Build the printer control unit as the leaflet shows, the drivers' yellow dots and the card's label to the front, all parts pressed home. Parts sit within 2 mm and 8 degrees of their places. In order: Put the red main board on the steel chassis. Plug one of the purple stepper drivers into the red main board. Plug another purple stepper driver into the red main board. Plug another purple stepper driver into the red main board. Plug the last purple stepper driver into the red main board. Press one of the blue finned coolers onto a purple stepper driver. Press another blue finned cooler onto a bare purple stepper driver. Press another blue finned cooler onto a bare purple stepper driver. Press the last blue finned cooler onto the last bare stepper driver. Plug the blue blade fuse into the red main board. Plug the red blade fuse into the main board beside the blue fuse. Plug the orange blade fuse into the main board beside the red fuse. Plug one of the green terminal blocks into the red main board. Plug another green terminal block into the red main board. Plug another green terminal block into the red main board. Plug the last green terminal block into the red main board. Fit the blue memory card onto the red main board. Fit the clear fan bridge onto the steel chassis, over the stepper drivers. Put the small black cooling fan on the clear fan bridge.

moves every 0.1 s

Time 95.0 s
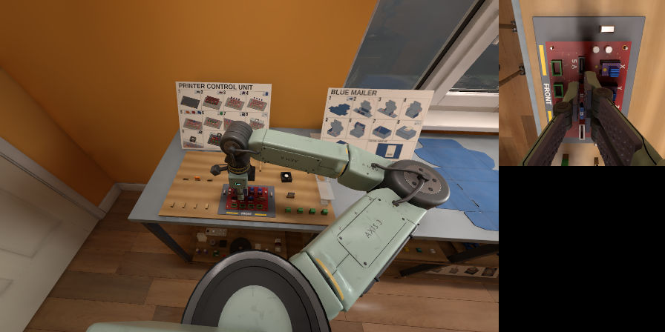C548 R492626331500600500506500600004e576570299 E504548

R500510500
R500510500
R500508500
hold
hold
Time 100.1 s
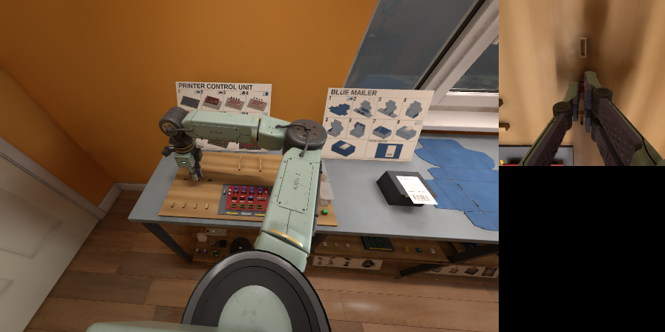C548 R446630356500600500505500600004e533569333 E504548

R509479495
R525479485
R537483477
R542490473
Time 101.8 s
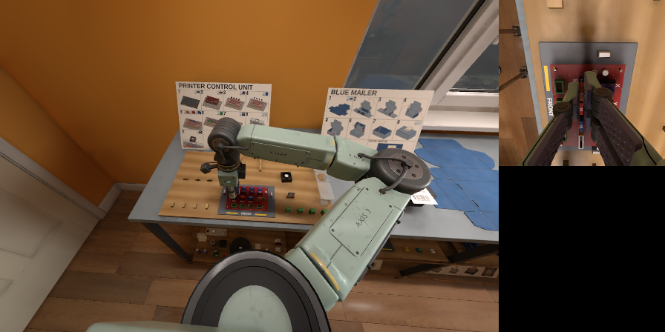C548 R485625332500600500505500600004e571568305 E504548

R500508500
R500508500
R500510500
R500510500
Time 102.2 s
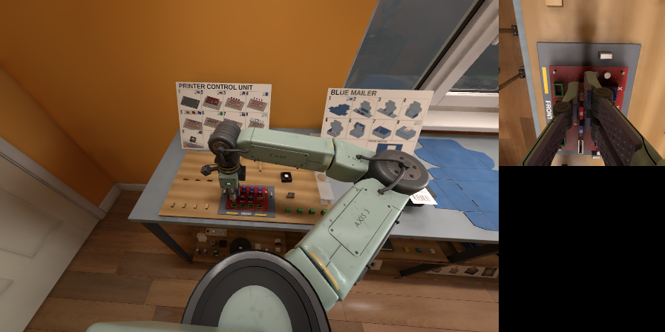C548 R485627332500600500504500600004e571570305 E504548

R500508500
hold
hold
R500503500
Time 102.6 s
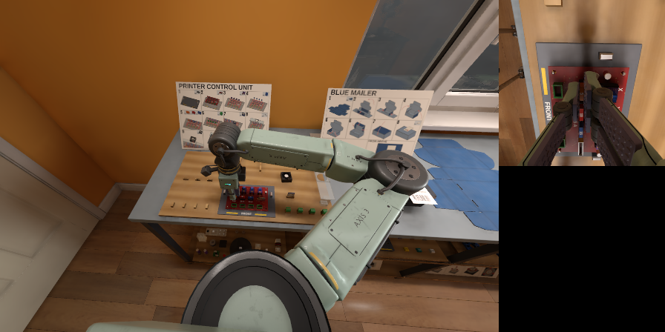C548 R485627332500600500505500600004e571570305 E504548

R500499500
hold
hold
R500499500
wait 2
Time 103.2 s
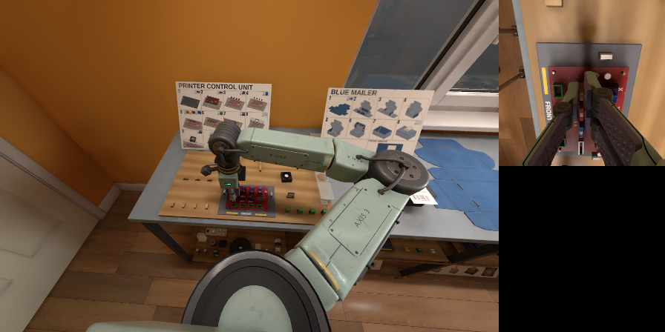C548 R485627332500600500505500600004e572569305 E504548

hold
R500501500
R500501500500500500510
R500501500500500500506
hold
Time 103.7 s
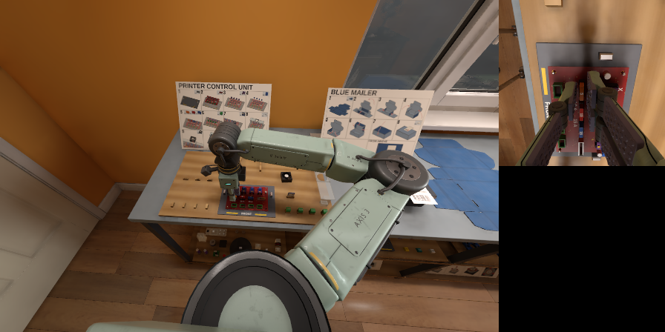C548 R485627332500600500505500600012e572570305 E504548

hold
R501499500
R504492499
R510486497500500500508
R526486494
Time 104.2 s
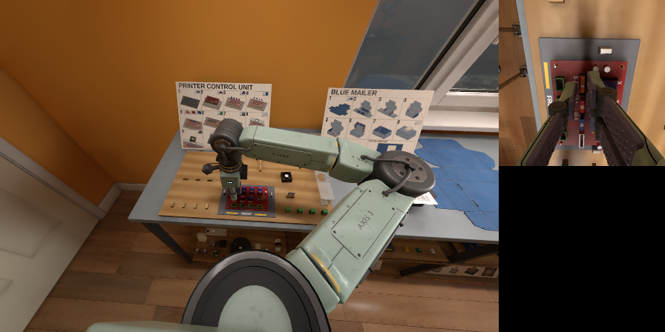C548 R487624331500600500505500600013e573568303 E504548

R541490491500501500500
R550495489
R552499488
R551501488500501500500e521512444
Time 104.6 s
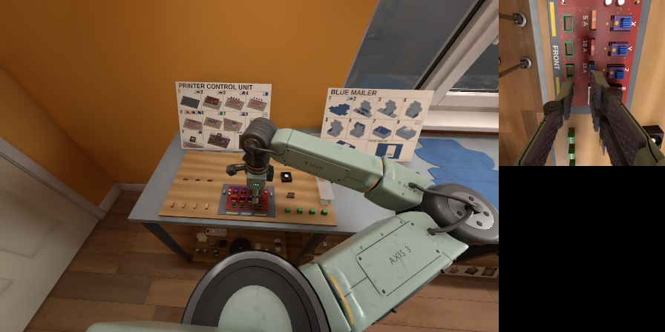C548 R505621327499600500506500600020e585570281 E504548

R551502488e517512443
R548505489e511513449
R543507490499501499500
R531509493
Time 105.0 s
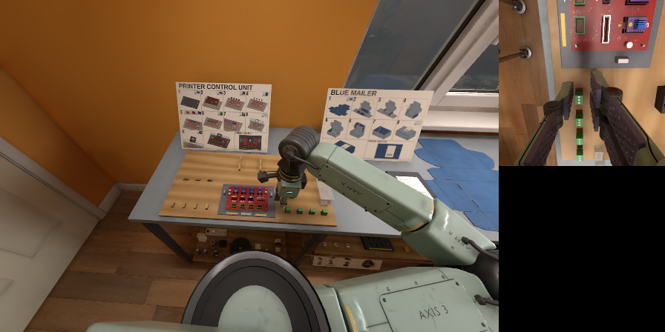C548 R528623322499600500507500600020e591576258 E504548

R519510496
R508506499
hold
hold
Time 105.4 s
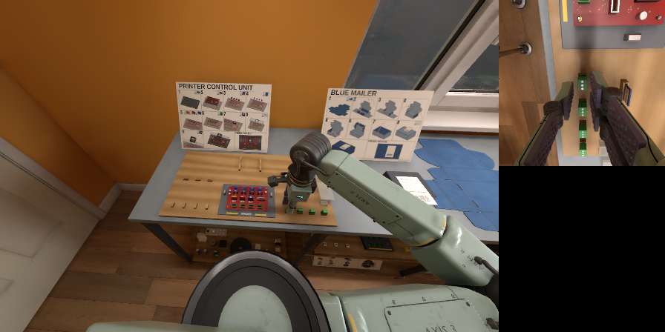C548 R534626321500600500507500600020e592578253 E504548

R500505500500499499500
R500510501500498500500
R500512501
R500512500
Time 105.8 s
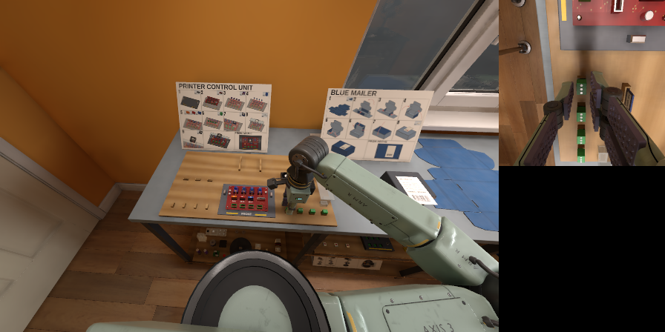C548 R534630321500600500505500600020e592580253 E504548

R500507500
hold
hold
R500499500501500500480
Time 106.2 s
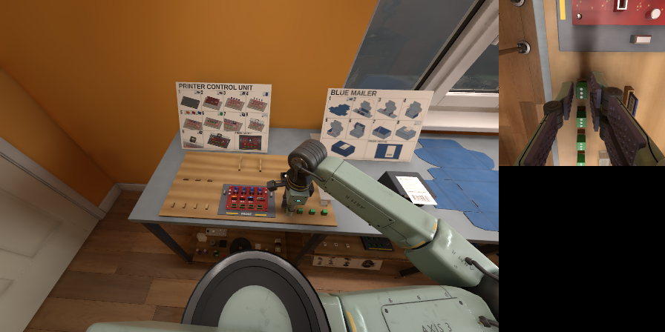C548 R534632321500600500505500600020e592581252 E504548

hold
hold
hold
hold
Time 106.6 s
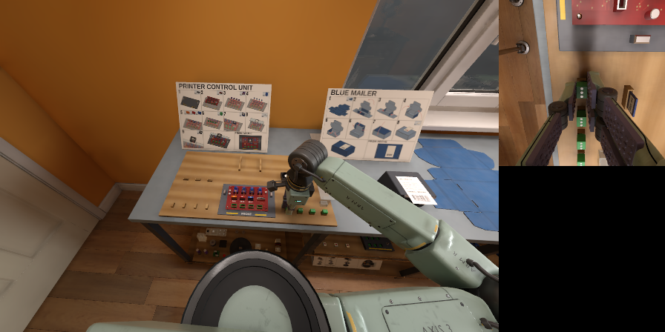C548 R534631321500600500505500600012e592581252 E504548

hold
R500499500
R500491500
R496482500
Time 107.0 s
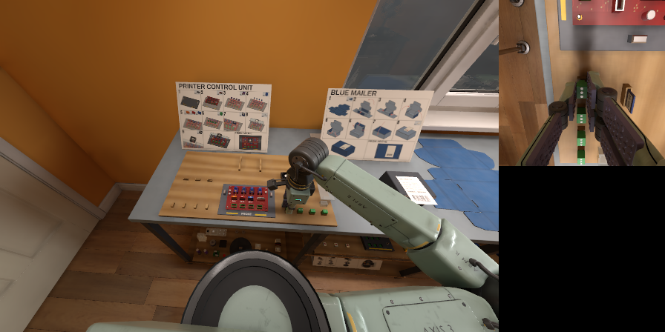C548 R533629321500600501506500600011e592580252 E504548

R479480501
R461484503
R451489504
R448493504
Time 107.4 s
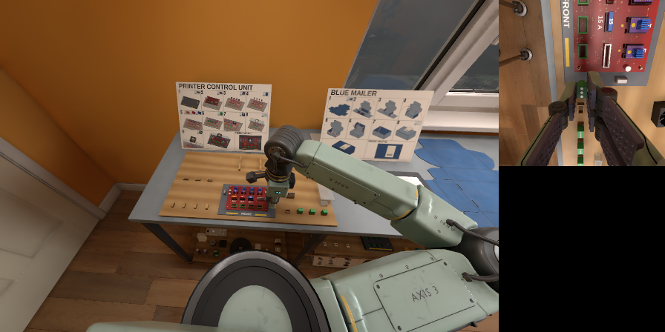C548 R516622322500600500505499600011e590573267 E504548

R448497503
R448499503
R451501504
R454504504
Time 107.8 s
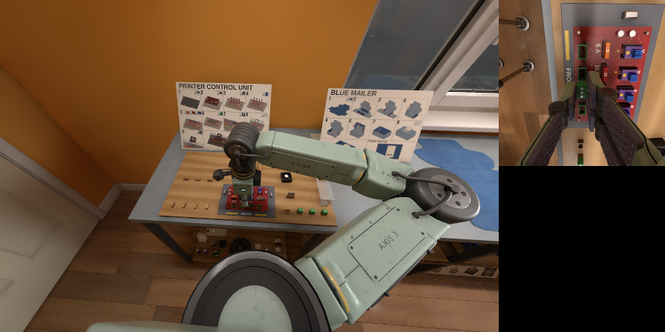C548 R494622324500600500505500600011e580568292 E504548

R468506502
R481507501
R492505501
hold
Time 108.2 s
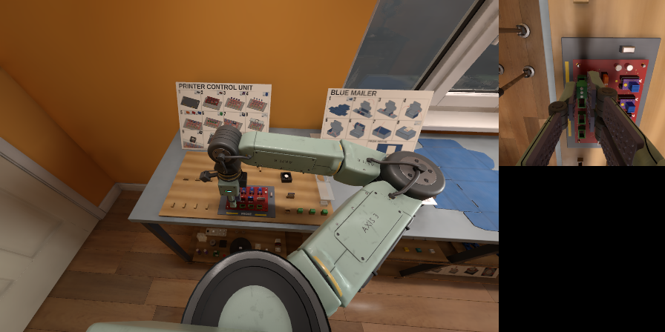C548 R486624324500600500505500600011e574567302 E504548

hold
hold
R500504500e499505501
R500508500e500508501
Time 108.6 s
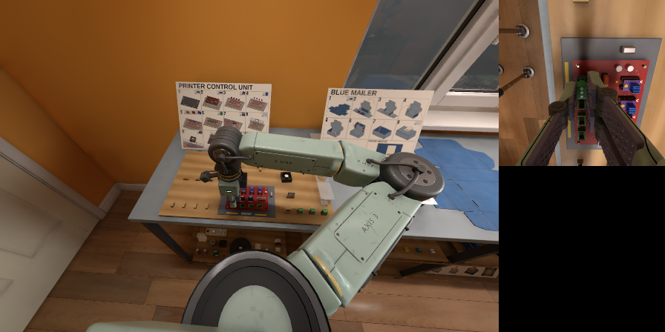C548 R486625324500600500505500600011e574567302 E504548

R501509500
R501508500
R500508500
R500510500
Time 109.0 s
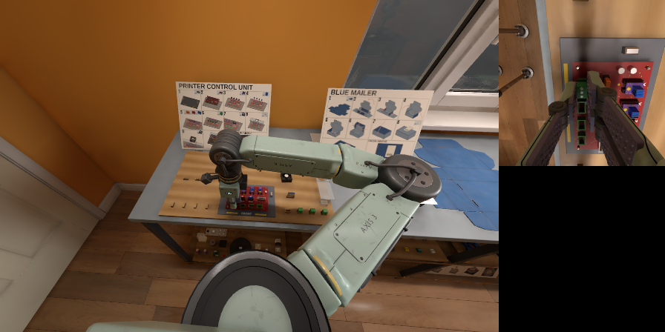C548 R486627324499600501506499600011e574569302 E504548

R500510500
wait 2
R500504500
R500499500
R500498499
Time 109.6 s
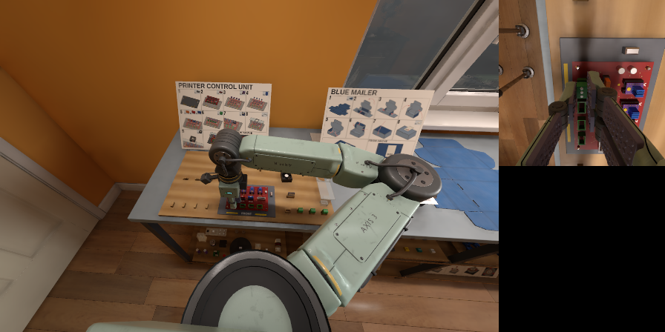C548 R486627324500600500505500600011e574569302 E504548

hold
hold
hold
R501500500
R501501500499500499510
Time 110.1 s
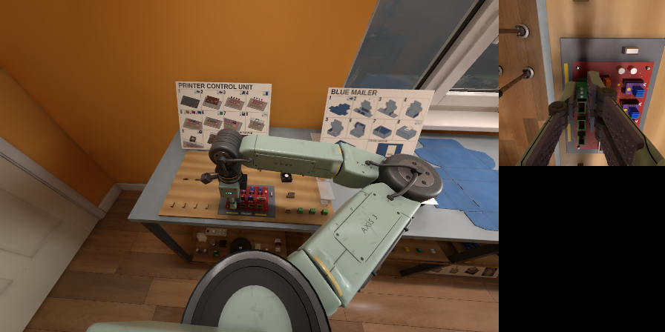C548 R486626324499600501506499600011e574569301 E504548

R500501500499500499506
hold
hold
R501499500
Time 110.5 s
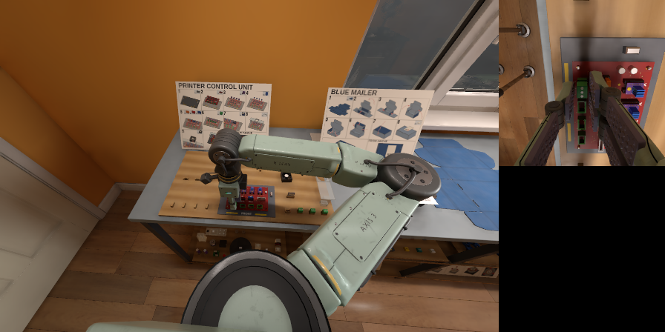C548 R486627324500600500506500600018e574569302 E504548

R501491500
R505484500
R522484499500500500503
R540489497
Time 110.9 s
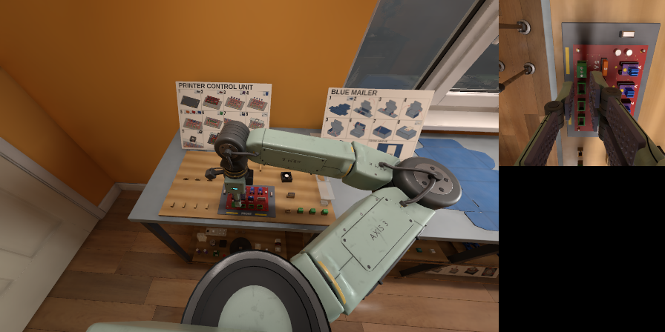C548 R491621324500600500505500600018e577567297 E504548

R550494496
R551497496500501500500
R552500497
R551502497
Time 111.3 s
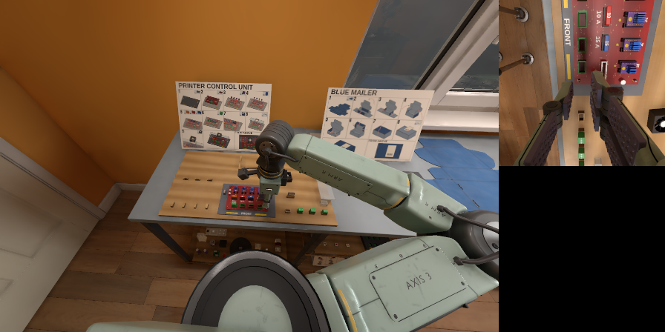C548 R516620322499600500506500600021e588571273 E504548

R551504496e510495446
R550505496500501499500e506492449
R548506497
R543509497
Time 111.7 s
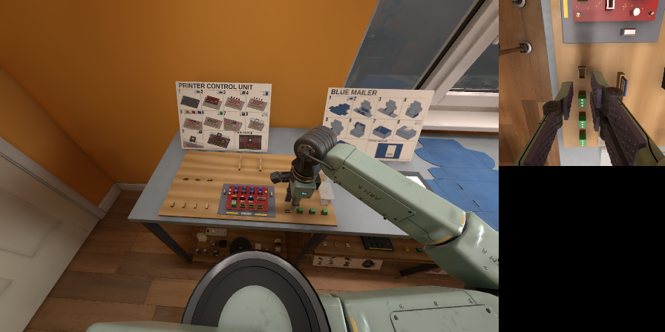C548 R535622321500600500507500600021e592571251 E504548

R531510498
R518509499
R507506500
R502502500
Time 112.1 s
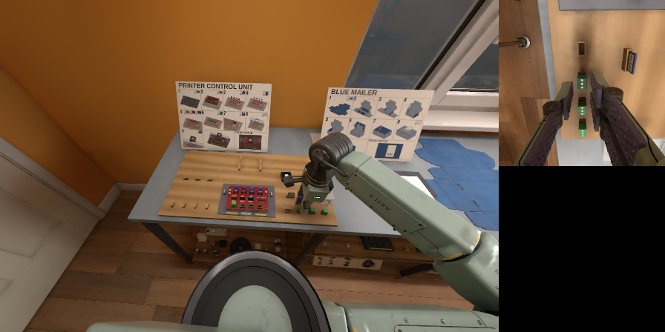C548 R544625320500600500507500600021e591574243 E504548

R500500500
hold
R499501500
R499505500
R500510500
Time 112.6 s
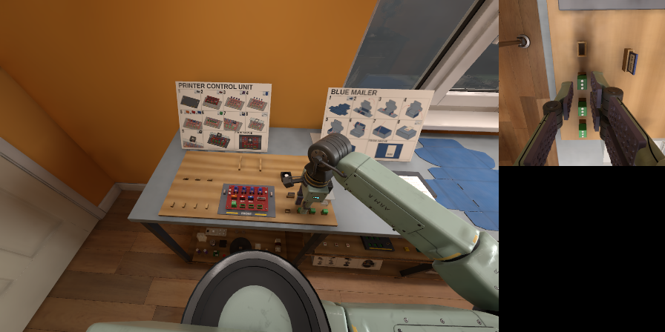C548 R544626320500600500507500600021e592574244 E504548

R500512500
R500511500
R500506500
hold
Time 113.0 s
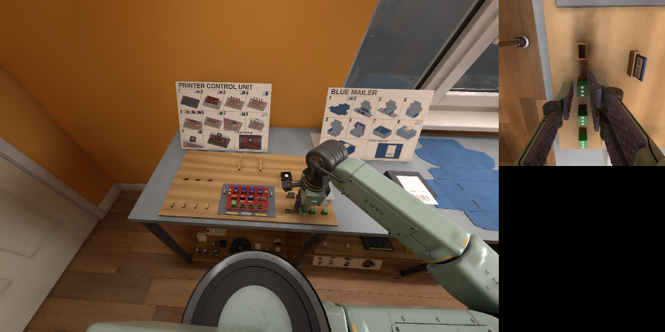C548 R544631320500600500507500600021e592576243 E504548

hold
R500500500500501500479
hold
hold
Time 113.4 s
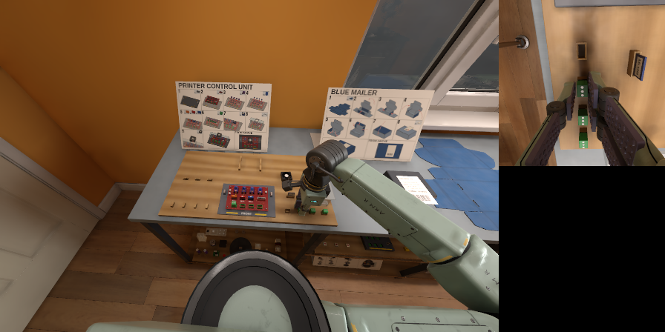C548 R544631320500600500508500600012e592576243 E504548

hold
hold
hold
R500496500
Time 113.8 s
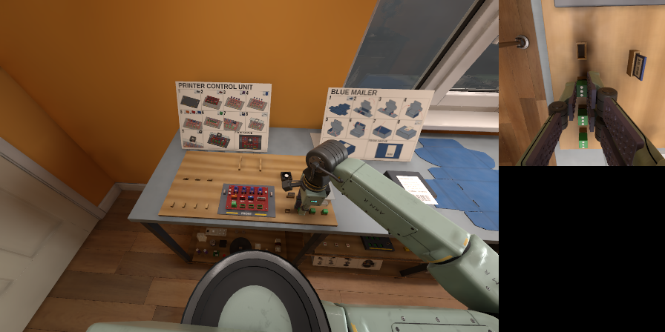C548 R544631320500600500508500600012e592576243 E504548

R500488500
R491483501
R476482502500499500500
R463484503
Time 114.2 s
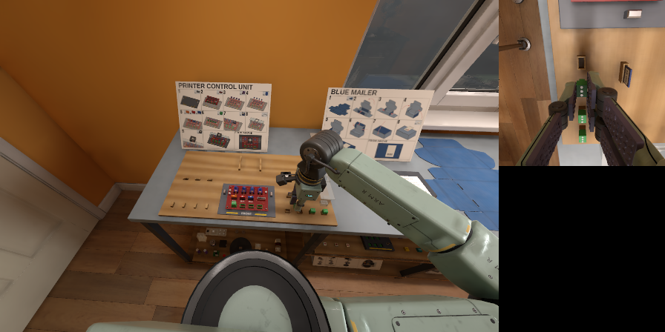C548 R540624321500600500508500600011e591572247 E504548

R456489503
R454494503
R453496503500499501500
R453497504
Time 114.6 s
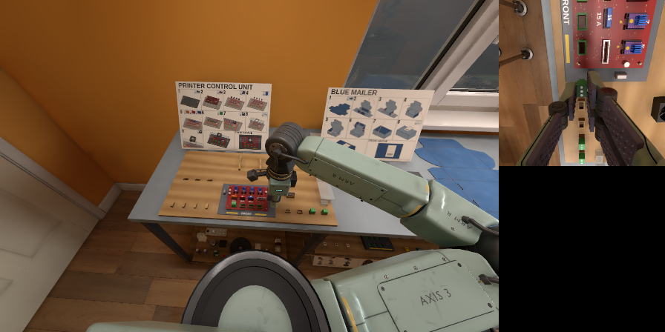C548 R520620322501600500507500600011e590567265 E504548

R452498504
R455501503
R459503503500499501500
R468505502e483500535
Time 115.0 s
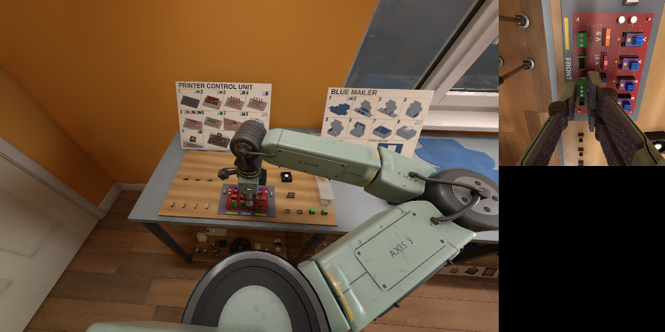C548 R498621323501600500506500600011e582562287 E504548

R479507502
R490506501
R496503500
hold
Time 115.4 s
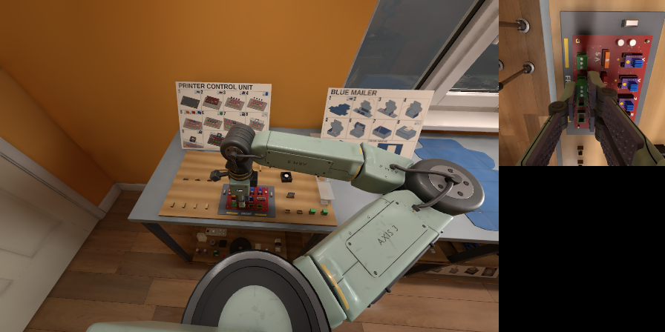C548 R494623324500600500506500600011e579563293 E504548

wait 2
R501501500
R502503500
R502506500
R501508500
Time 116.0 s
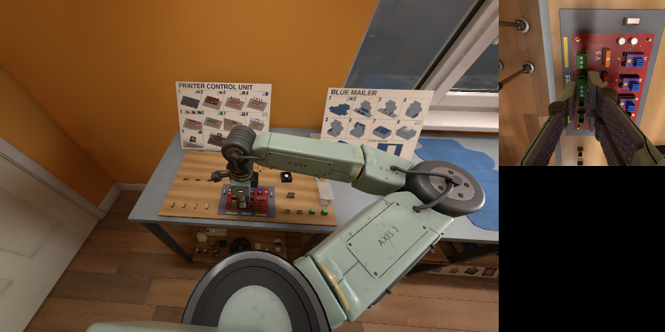C548 R494625324500600500506500600011e579564293 E504548

R500508500
R500508500
R500508500
R500509500
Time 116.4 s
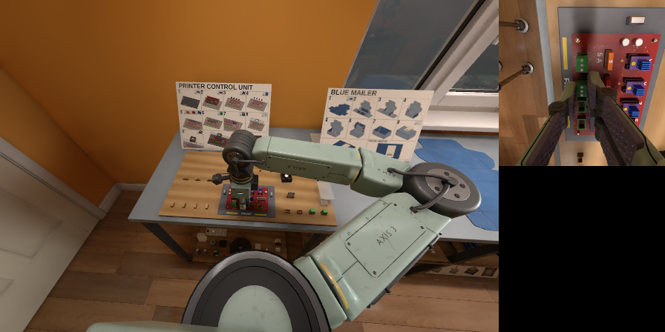C548 R494627324500600500505500600011e579565293 E504548

hold
hold
R501503500
R501499500
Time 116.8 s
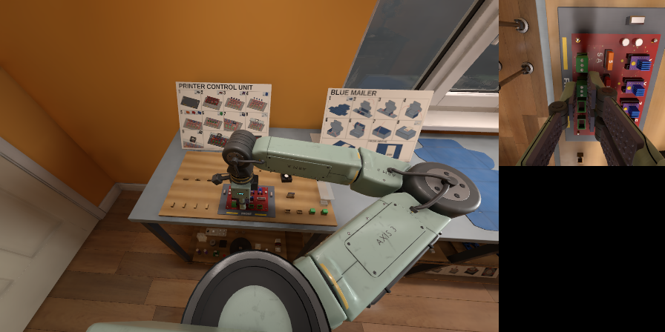C548 R494627324500600500505500600011e579565293 E504548

R501498500
R500498500
hold
hold
hold
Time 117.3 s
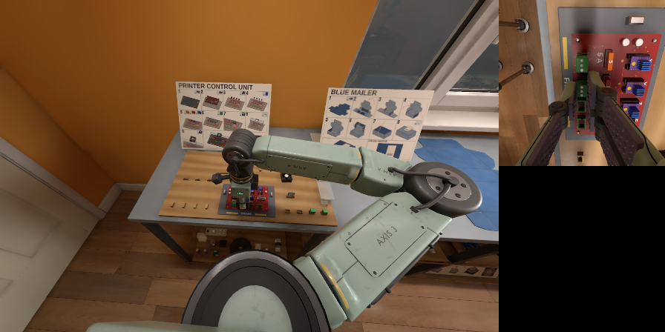C548 R494626324500600500505500600011e579565293 E504548

R501500500
R501501500500500500510
R501501500500500500506
R500501500
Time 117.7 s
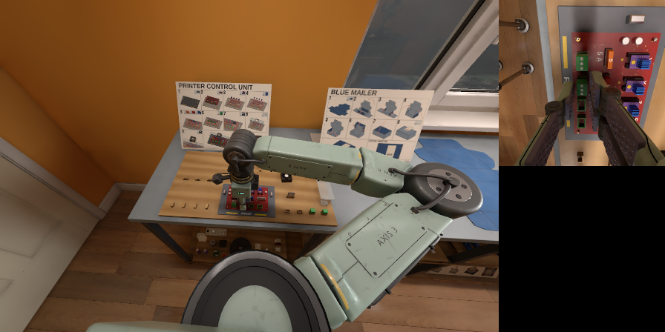C548 R495627324500600500505500600018e580565292 E504548

hold
R500498500
R501490500
R506483500
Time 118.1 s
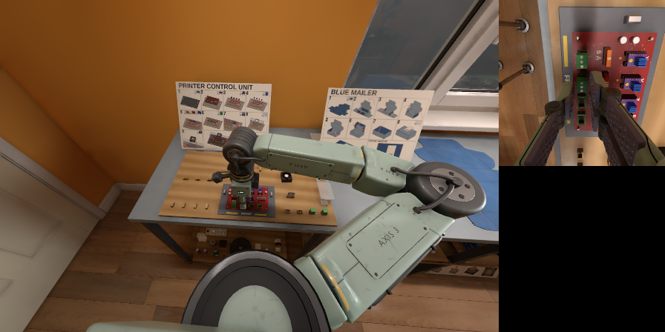C548 R495624324500600500505500600018e580564292 E504548

R523481498500500500503
R541484497
R550489496
R552492496
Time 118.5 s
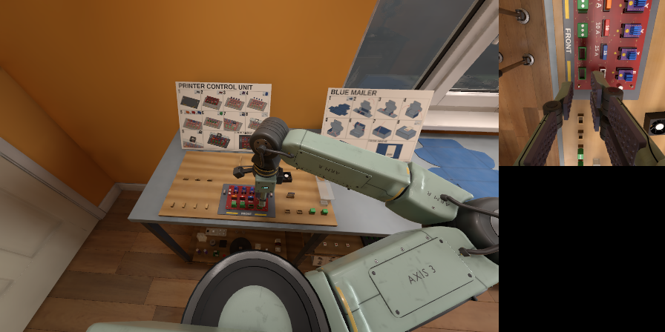C548 R510618323499600500506500600021e587564275 E504548

R553494497
R554496497
R554498496
R554500496e500495456
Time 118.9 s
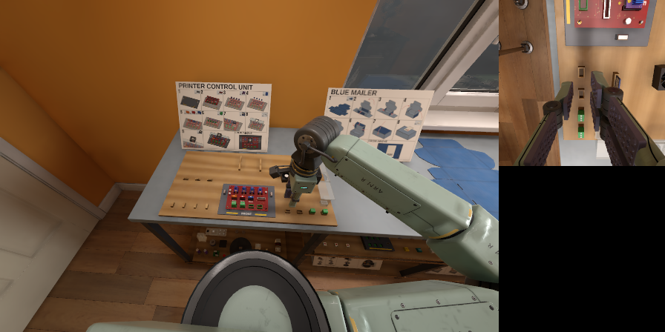C548 R536616321499600500505500600021e591569252 E504548

R550502497e498490462
R546503497e498499470
R533507498
R521508499
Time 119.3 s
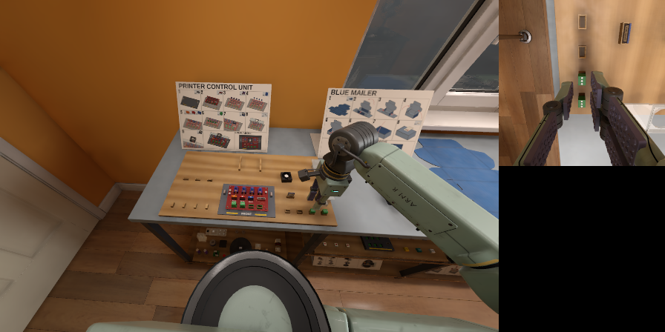C548 R553618320499600500505500600021e591569238 E504548

R508505500
R502502500
hold
hold
R499505500500501499500
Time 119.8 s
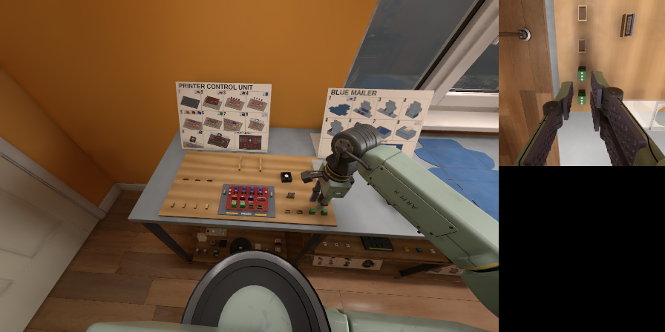C548 R555619320500600500505500600021e591569237 E504548

R498511500
R499514501500501500500
R500515500
R500514500
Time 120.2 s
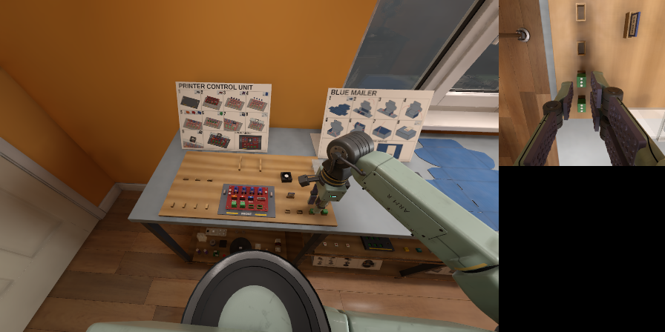C548 R555624320500600500507500600021e591572237 E504548

R500514500
R500513500
R499512500
R499507500
